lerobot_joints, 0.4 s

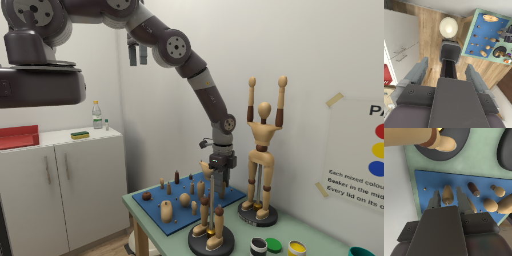R joints 14 73 40 35 0 31 60, 505 -301 55, 0 0 -100, -96 -28 0, 41. L joints -14 9 8 107 0 56 14, 401 103 490, 0 0 -100, 0 -100 0, 94. Torso joints 855. Base. Camera 24 -757 400, 60 77 -21, 79 -61 0
{"right_j1.pos": 14.1, "right_j2.pos": 72.9, "right_j3.pos": 40.1, "right_j4.pos": 35.2, "right_j5.pos": -0.3, "right_j6.pos": 31.5, "right_j7.pos": 59.9, "right_grip.pos": 43, "left_j1.pos": -14.1, "left_j2.pos": 8.9, "left_j3.pos": 8.4, "left_j4.pos": 106.6, "left_j5.pos": 0.0, "left_j6.pos": 56.1, "left_j7.pos": 14.1, "left_grip.pos": 100, "t1.pos": 855.5, "forward.pos": 0.0, "left.pos": 0.0, "turn_left.pos": 0.0}

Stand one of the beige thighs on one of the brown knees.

{"right_j1.pos": 14.2, "right_j2.pos": 73.0, "right_j3.pos": 40.0, "right_j4.pos": 35.1, "right_j5.pos": -0.2, "right_j6.pos": 31.6, "right_j7.pos": 59.8, "right_grip.pos": 1, "left_j1.pos": -14.1, "left_j2.pos": 8.9, "left_j3.pos": 8.4, "left_j4.pos": 106.6, "left_j5.pos": 0.0, "left_j6.pos": 56.1, "left_j7.pos": 14.1, "left_grip.pos": 100, "t1.pos": 855.4, "forward.pos": -0.2, "left.pos": -0.1, "turn_left.pos": 0.0}
